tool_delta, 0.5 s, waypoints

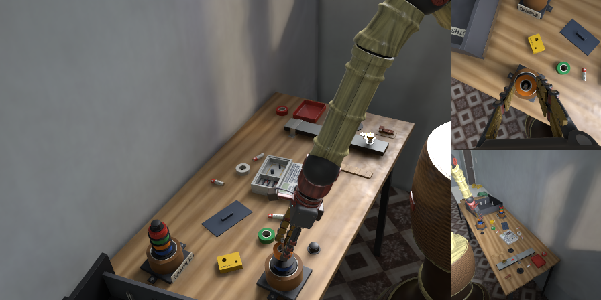R 50 943 791, -32 95 3, 10 0 100, 49. Base. Camera 1082, -7 61 79, 99 11 0

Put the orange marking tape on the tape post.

R496500511500500500490 B500500500
